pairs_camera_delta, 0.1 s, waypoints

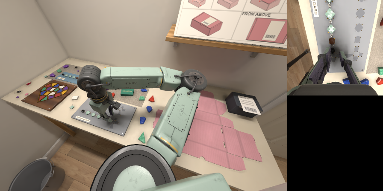R -177 104 519, 0 66 76, 37 -70 61, 26. Base. Head -11 49. Camera 1292, 0 -66 -75

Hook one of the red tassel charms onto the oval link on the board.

position x=+39 y=-42 z=+27 rotation rx=-0.1 ry=+6.7 rz=+8.3 | base forward=+0 left=+0 turn_left=+0.0 | head pan=+1.0 tilt=-0.2
